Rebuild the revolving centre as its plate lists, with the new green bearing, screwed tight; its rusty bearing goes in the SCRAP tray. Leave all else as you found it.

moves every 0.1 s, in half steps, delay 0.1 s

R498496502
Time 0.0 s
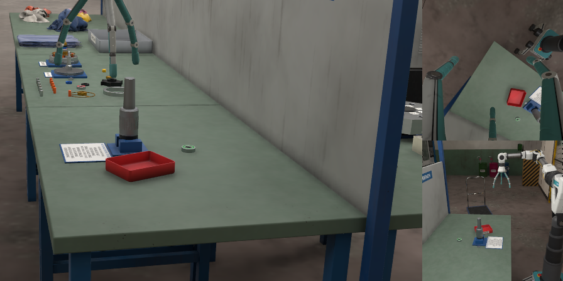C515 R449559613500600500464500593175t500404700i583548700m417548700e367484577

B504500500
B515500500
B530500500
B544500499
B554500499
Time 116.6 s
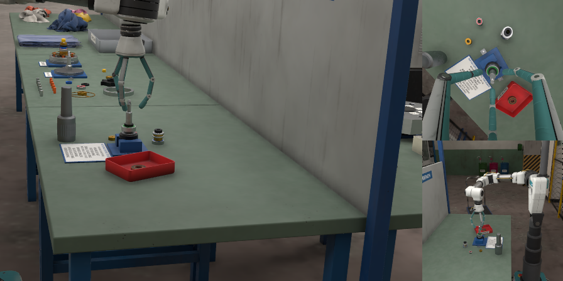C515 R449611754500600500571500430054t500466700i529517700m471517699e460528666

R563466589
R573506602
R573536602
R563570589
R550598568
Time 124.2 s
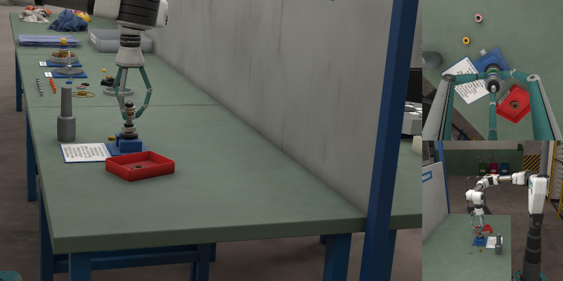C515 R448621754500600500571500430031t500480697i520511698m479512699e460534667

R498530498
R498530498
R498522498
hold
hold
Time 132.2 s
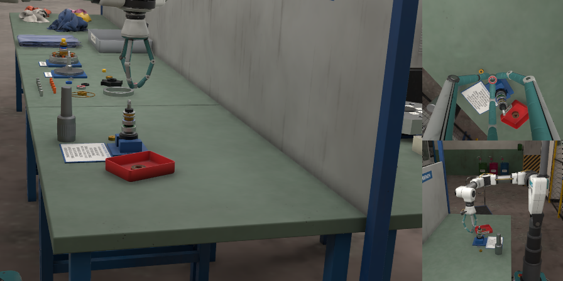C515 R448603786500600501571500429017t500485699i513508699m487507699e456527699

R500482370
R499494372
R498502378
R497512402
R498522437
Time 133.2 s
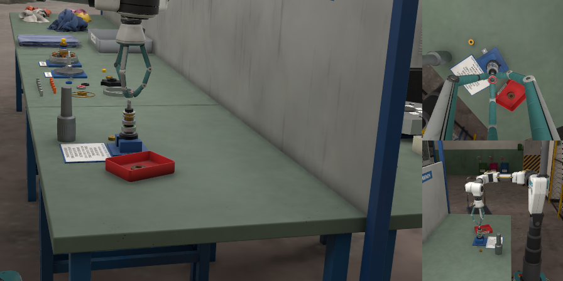C515 R448604753500600500571500429017t500485699i513507699m487507699e460527665

hold
hold
R498512500t500510497i487492495m512493496
R498526500t500516494i479488491m520489492
R498536500t500517494i478487490m521488491e499516494
R498534502i478487490m522487491e499514496
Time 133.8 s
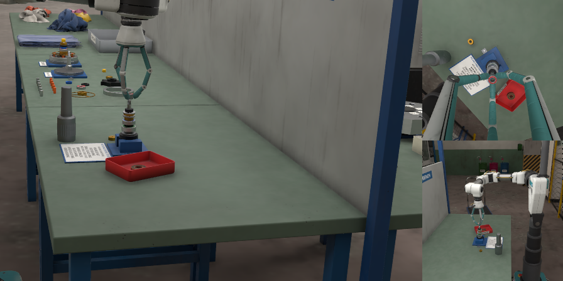C515 R448606753500600500571500429016t500486698i513507699m487507699e460528666

R498530502e499514496
R498530500e499516496
R498534500e499518496
R498532500e499518496
R498524500e499514496
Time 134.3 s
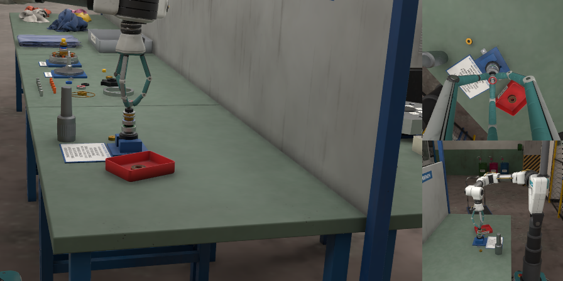C515 R448612753500600500571500429016t500486698i512507698m487507699e460530666

Re500506500
R498512500
hold
hold
hold
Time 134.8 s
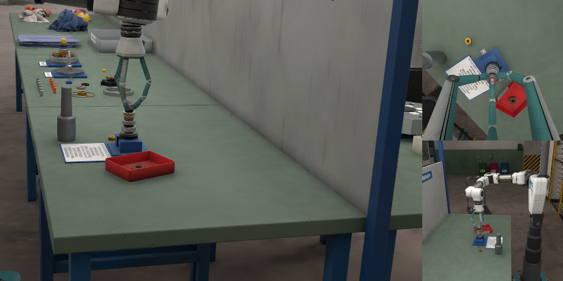C515 R448613753500600500571500429016t500486698i512507698m487507698e460531666

R498502500
R498496500
R498496500
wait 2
Rt500508497i489493496m512494496
R498498500500502500500t500501500i499500500m500500501
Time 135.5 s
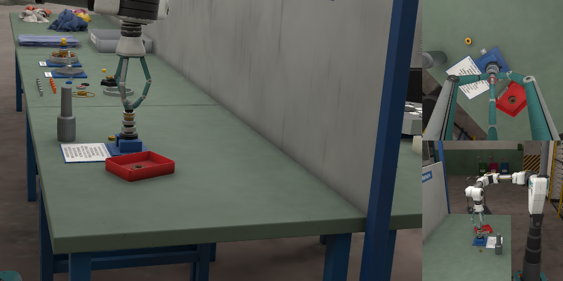C515 R448613753500600500571500429016t500486698i512507698m487507699e460530666

Rt500499500i501500500m499500500
R498496502t500499500i501501500m499501500
R496496501500502500500t500499499i501501499m499501499
R496494501500500500500t500498500i502501500m498502500
R496478501500482500500t500492500i507504500m493504500
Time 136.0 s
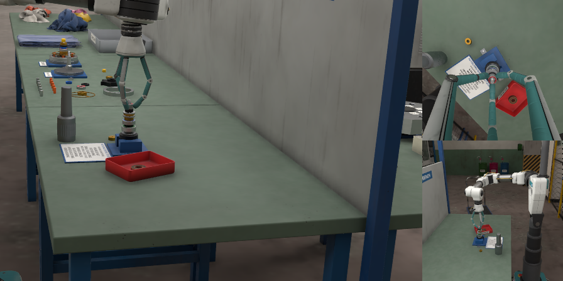C515 R448613753500600500570500428021t500483698i515508698m485508699e460530666

R495458505500462498500t500492501i507504501
R486438522500446498500m495503501
R473434544500440500500
R456450576500438500500
R444478599500438500500
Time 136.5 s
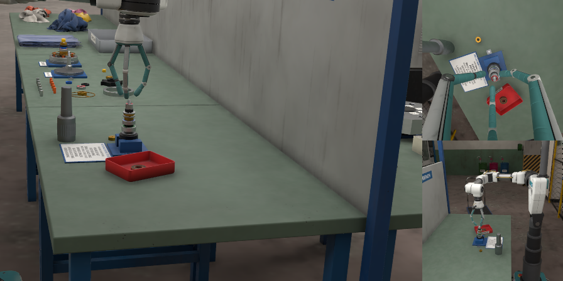C515 R446603757500600500588500452038t500475699i522512699m477512700e460526669

R439508610500436500500
R439534608500436500500
R445564593500438500500
R456590574500438500500
R470610548500438500500
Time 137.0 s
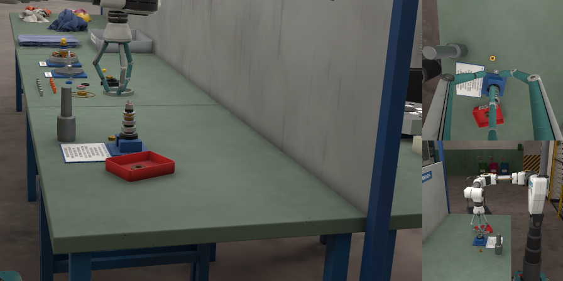C515 R435609778500600499600500496038t500475699i522512699m477513700e458528691

R482622528502438500500
R492622513502438498500
R495614503502438498500
R498588502502436498500
R496562501502440500500
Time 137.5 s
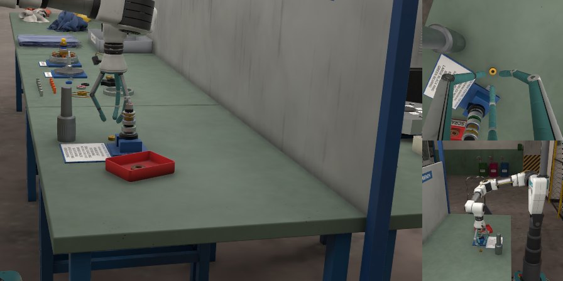C515 R432633783500600500592500540038t500475699i522512699m477513700e454540699

R498536502500456500500
R498518500
hold
hold
hold
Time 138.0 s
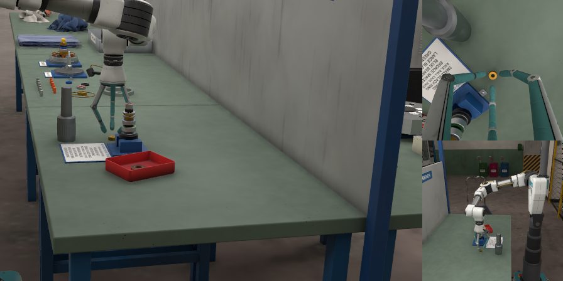C515 R432640783500600500579500561038t500475699i522512699m477513700e453544700

R498514500
R498526502
R498534502
R498528502
R498518500
R498508500
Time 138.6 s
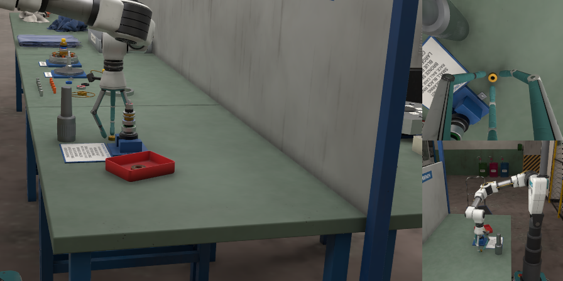C515 R432644783500600500579500561038t500475699i522512699m477513700e452547700

hold
hold
hold
Rt500504500i495498500m506497499
Rt500510500i491495500m511494499
Rt500511500i491494500
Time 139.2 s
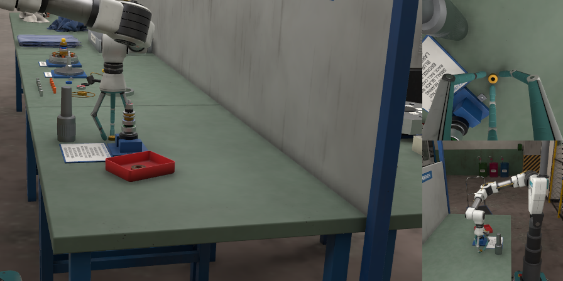C515 R432646783500600500580500561032t500477699i519511699m481511699e452547700

Rt500501500i497498499m503499499
Rt500503498i493496497m507496497
Rt500507497i488494495m511493495
Ri489494496m511494496
Rm510495497
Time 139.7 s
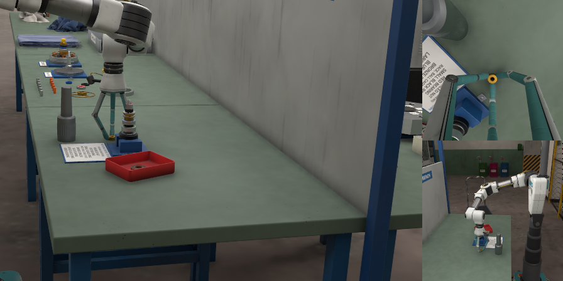C515 R432646783500600500580500561019t500483698i514507699m486507698e452547700

R498488502500498500500
R498470502500492500500
R498440502500486500500
R498410502500478500500
R496386499500472500500
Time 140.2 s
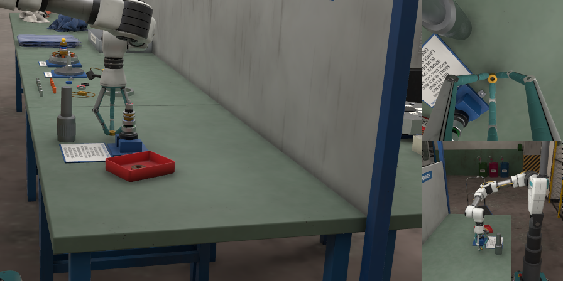C515 R432642783500600500577500563019t500483698i514507699m486507698e453545700

R498372500500468500500
R498364498500468500500
R501362492498468500500
R512370474498468500500
R527388445498468500500
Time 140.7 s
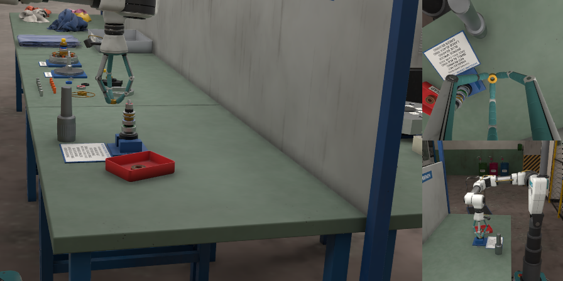C515 R433613782500600500560500580019t500483698i514507699m487507698e456531698

R543418418500468500500
R554450397500468500500
R558478387500468500500
R557494389498468500500
R546508410498468500500
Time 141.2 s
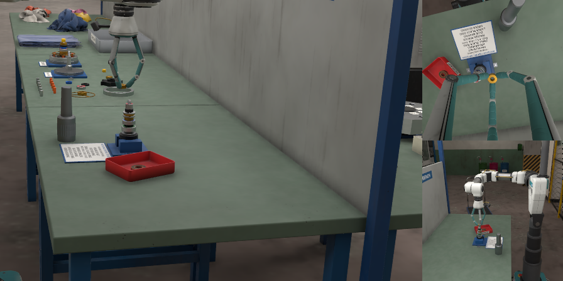C515 R443600764500600501540499592019t500483698i514507699m487507698e460522679

R529520440498468500500
R513524470498474500500
R503518490498484500500
R500508500498492500500
R498502502
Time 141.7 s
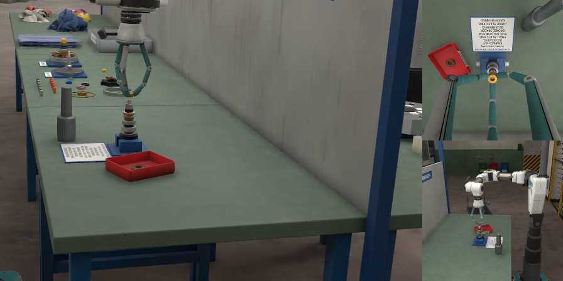C515 R448604753500600500523500597019t500483698i514507699m487507698e460523666

hold
Rt500506498i489496496m510495496
hold
hold
R500504502
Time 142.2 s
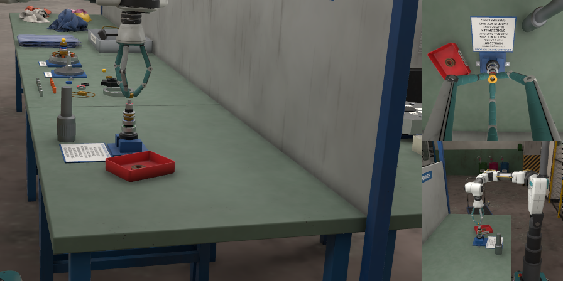C515 R448604753500600500522500598019t500483698i514508699m486507698e460524666

R500508502
R500514502
R498514502e500500498
R498514502e500500498
R498512502e499506494
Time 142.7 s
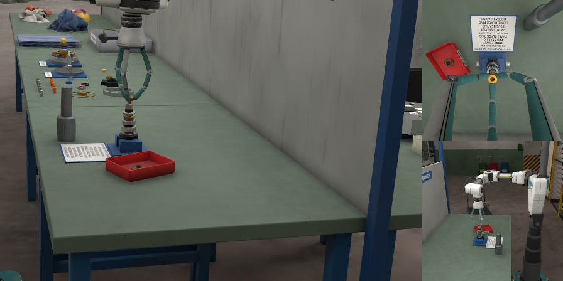C515 R448607753500600500522500598019t500483698i514508698m487507698e460525666

R498510502e499510494
Re499508494
hold
hold
hold
R498500502500516500500
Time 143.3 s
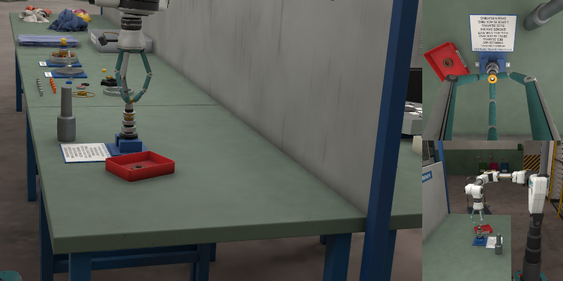C515 R448608753500600500522500598019t500483698i514508698m487507698e460525666

R498498502500534500500
R498498502500560500500
R498498502500584500500
R498500502500608500500
R498500502500626500500e501500496
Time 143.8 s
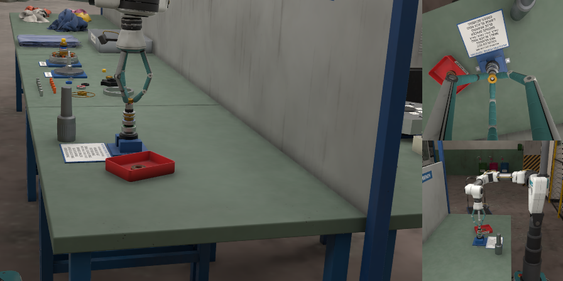C515 R448608753500600500549500587019t500483698i514507698m487507698e460526666

R498498502500636498500
R498498502500640498500
R496498501500640500500
R496498501500640500500i490495497m511496497
R498498502500642500500
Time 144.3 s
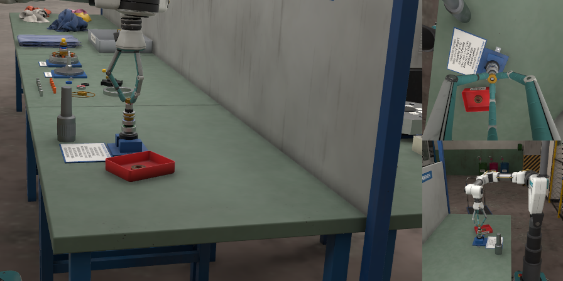C515 R448608753500600500600500502019t500483698i513508698m486507698e460526666

R498498502500642500500
R498498502500642500500
R498498502500642498500e501500496
R498498502500642498500t500505499m511494496
R498498502500642498500
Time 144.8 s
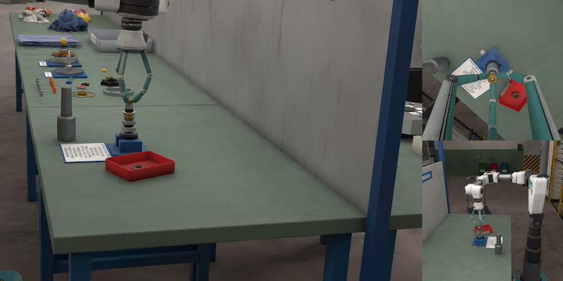C515 R448608753500600500554500416019t500483698i514507698m486508698e460528666

R498498502500642500500
R498500502500642500500
R498498502500642500500
R498498502500642500500
R498498502500642500500
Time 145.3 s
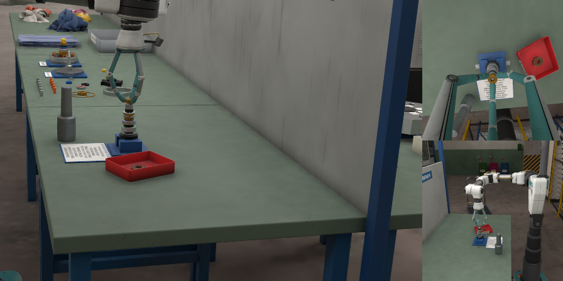C515 R448608753500600500456500410019t500484698i514508699m487508698e460529666

R498498502500642500500
R498498502500640500500e499502496
R498498502500640500500
R498498502500642500500
R498498502500642500500
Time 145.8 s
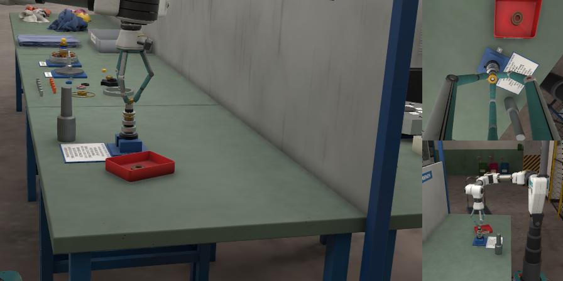C515 R448608753500600500401500490019t500484698i514508699m487508698e460530666

R498498500498642500500i488496496m510493496
R498498500498642500500
R498498500500642500500
R498498500500634500500e499508494
R498498500500596500500
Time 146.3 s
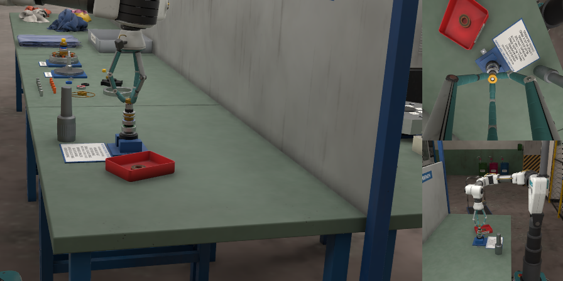C515 R448608753500600500439500579019t500484698i514508699m486507698e460532666

R498498500500552500500
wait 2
Ri489494496m511494496
hold
Rt500502499i495497498m506497498
Rt500501500i500501500m500499500
R496498501500496500500t500499500i501501500m499500500
R496498501500490500500t500498500i501501500m499500500
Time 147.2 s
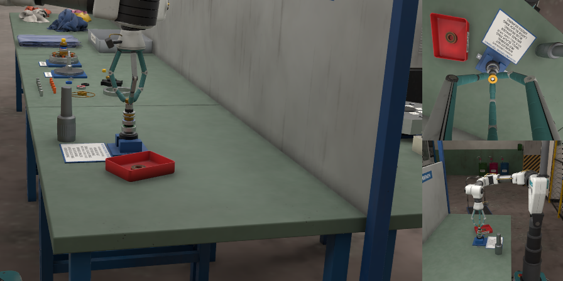C515 R448608753500600500467500595020t500483698i515509699m486508699e460533665

R496498501500474500500t500497500i501501500m498501500
R498498502500450500500t500497500i502501500m498501500
R498498502500420500500t500499500
R498498502500390500500t500499500i503501500m498501500
R498498502500370498500t500498501m498502500
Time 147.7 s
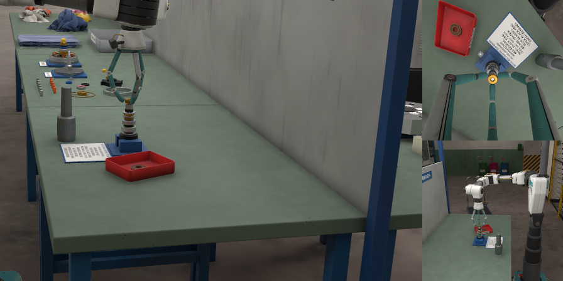C515 R448608753500600500445500584027t500480698i517510699m483509699e460532665

R498498502500360498500i502501500m498502500
R498498502500358498500t500498501e502484502
R496498501498356500500
R496500501498356500500i501500500
R496498501500354500500
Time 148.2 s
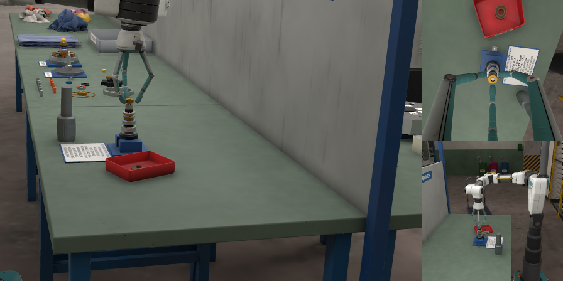C515 R448609753500600500400500502032t500477700i519512699m480511699e460530666

R498498500500354500500
R498498500500354500500
R498498502500356500500
R498500502500356500500
R498498502500356500500
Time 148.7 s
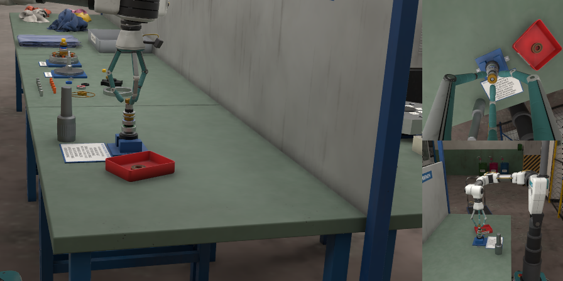C515 R448609753500600500448500414033t500477700i520512699m480512699e460529666

R498498500500354500500e500488498
R498498502500354500500
R496498501500354500500
R496498501500356500500
R496498501500356500500
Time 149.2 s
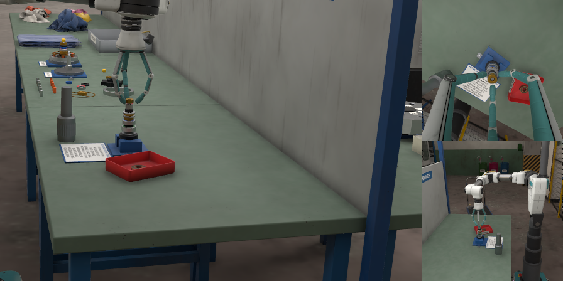C515 R448609753500600500548500412033t500477700i520511699m480512699e460527666

R498498502500356500500
R498498502500356500500
R498498502500354500500
R498498500500354500500
R498498500500354500500e500490498
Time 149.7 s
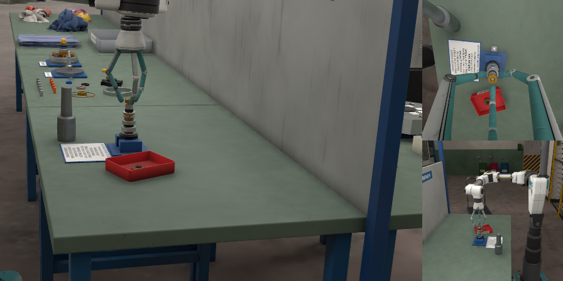C515 R448609753500600500599500486033t500477700i520511699m480512699e460527666

R498498500500356500500
R498498502500356500500
R498498502500356500500
R498498502500380500500
R498500502500424500500
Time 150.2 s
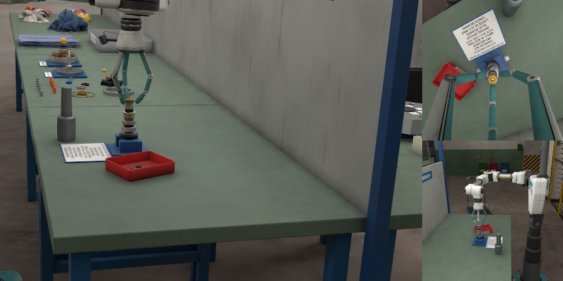C515 R448609753500600500553500585033t500477700i520511699m480512699e460525666

hold
hold
hold
hold
Rt500503500i498499501m501499501
R496498501498502500500t500505500i493496501m506496501
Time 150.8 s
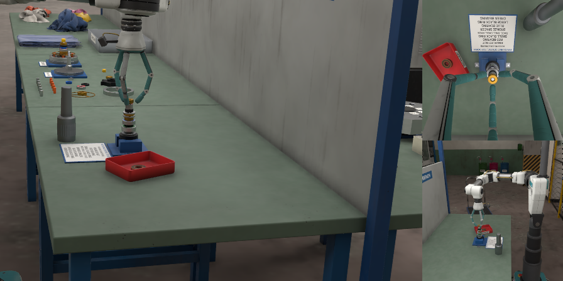C515 R448609753500600500522500597033t500477700i520511699m480511699e460526666

R496498501498508500500t500505500i491495500m508495500
R498498502500516500500t500505500i494497500m505497500
R498498502500538498500t500505500i499499499m501500499
R498498500500564498500t500504498i493496497m507496497
R498498500500596500500t500508497i486493495m513492495
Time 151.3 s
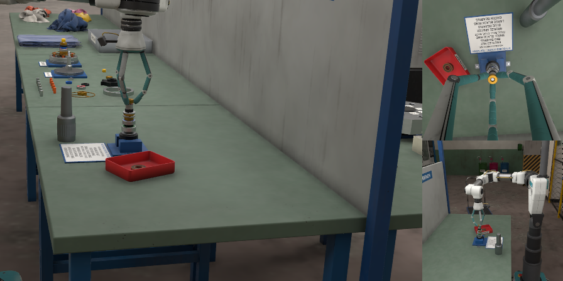C515 R448609753500600500535500594021t500484700i515508700m485509700e460526666

R498498502500620500500t500511496i481491493m517489494
R498498502500636500500t500511496m516490494e499502494
R496498499500642500500
R496498501500644500500
R496498501500644500500
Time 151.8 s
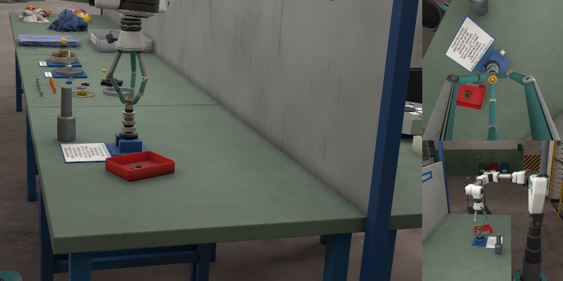C515 R448609753500600500591500542018t500484699i514507700m487508699e460526666

R498496502500644500500
R498496502500644500500e501502496
R498496500500646500500
R498498500500646500500
R498498502500646500500
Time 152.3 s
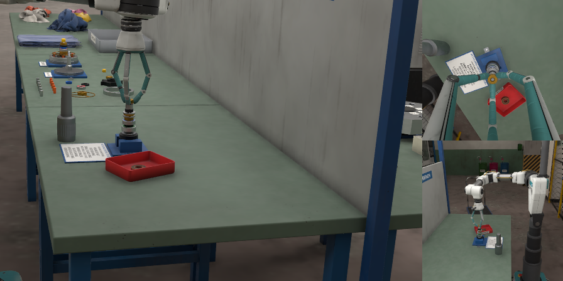C515 R448609753500600500576500435018t500484699i514507700m487508699e460527666

R496498501500644500500
R496496501498644500500
R496498501498646500500
R498498502500646500500e498504498
R498498502500646498500
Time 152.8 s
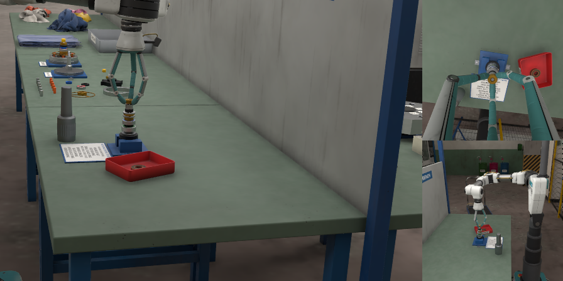C515 R448609753500600500481500402018t500484699i514507700m487508699e460529666

R498496502500644498500
R496498501500644500500
R498498502500644500500
R498498502500646500500
R498496502500646500500e501504496
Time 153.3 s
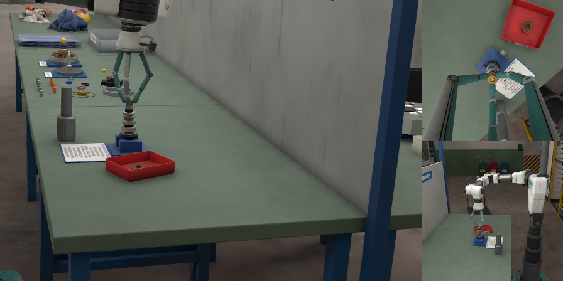C515 R448609753500600500406500466018t500484699i513507700m486508699e460530666

R498496502500646500500
R498496502500644500500
R498498502500644500500
R498498502500646500500
R498498502500638500500
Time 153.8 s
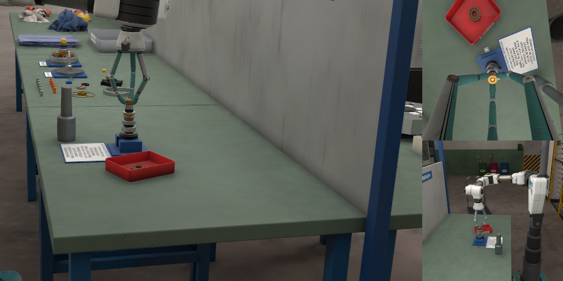C515 R448609753500600500423500564018t500484699i514507700m487508699e460532665

R498496502498600500500
hold
Ri482493493m516491494
hold
hold
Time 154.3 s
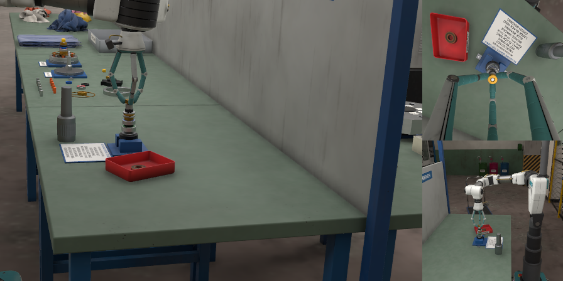C515 R448609753500600500467500595018t500484699i513508700m487508699e460534666

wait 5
Rt500505499i491496497m508495497
R498496502500498500500t500501500i500500501m500500501
R498496502500494500500t500499500i501501500m499501500
R498496502500484500500t500499500i501501500m499501500
R498498502500462500500t500498499i501501499m499501499
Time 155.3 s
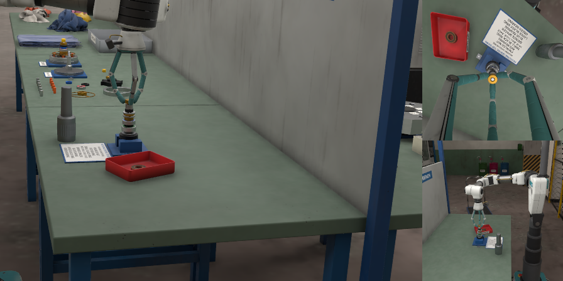C515 R448609753500600500466500594022t500483699i515509700m485509700e460534666

R498498502500436500500t500498499i502501499m498501499
R498498500500404500500t500495500i505503500m495503500e501488494
R498498500500380500500t500496501i504502500
R498498500500364498500
R496498501500358498500
